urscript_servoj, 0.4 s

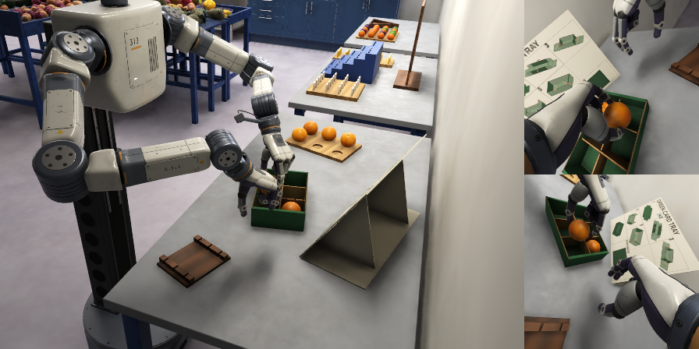R joints 50 50 -58 100 73 -57 -12, 553 -183 1002, 0 0 -100, 61 79 0, 60, tips 15 9 124, 23 84 125, 6 84 125, -10 41 66, -22 39 60. L joints 57 32 -78 103 45 -56 43, 525 5 973, -9 -14 -99, -84 54 0, 34, tips 15 -13 124, 15 -79 125, 7 -45 62, -10 -43 56, -22 -41 51. Torso joints 828. Base. Camera 862 -1039 1624, -29 82 -50, 94 35 4
servoj([0.8684, 0.8793, -1.0150, 1.7533, 1.2735, -0.9936, -0.2094]) # right
rq_move(96) # right
set_thumb([0.015, 0.009, 0.124]) # right
set_index([0.023, 0.084, 0.125]) # right
set_middle([0.006, 0.084, 0.125]) # right
set_ring([-0.010, 0.041, 0.066]) # right
set_little([-0.022, 0.039, 0.060]) # right
servoj([0.9984, 0.5633, -1.3535, 1.7954, 0.7878, -0.9695, 0.7562]) # left
rq_move(165) # left
set_thumb([0.015, -0.013, 0.124]) # left
set_index([0.015, -0.079, 0.125]) # left
set_middle([0.007, -0.045, 0.062]) # left
set_ring([-0.010, -0.043, 0.056]) # left
set_little([-0.022, -0.041, 0.051]) # left
set_torso([0.828])
set_base([0.000, 0.000, 0.0000])

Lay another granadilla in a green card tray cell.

rq_move(97) # right
set_ring([-0.010, 0.041, 0.065]) # right
set_little([-0.021, 0.039, 0.060]) # right
servoj([0.9937, 0.5099, -1.3513, 1.7707, 0.7700, -0.9838, 0.7786]) # left
rq_move(204) # left
set_thumb([0.015, -0.026, 0.123]) # left
set_index([0.016, -0.067, 0.124]) # left
set_middle([0.007, -0.044, 0.063]) # left
set_little([-0.021, -0.041, 0.051]) # left
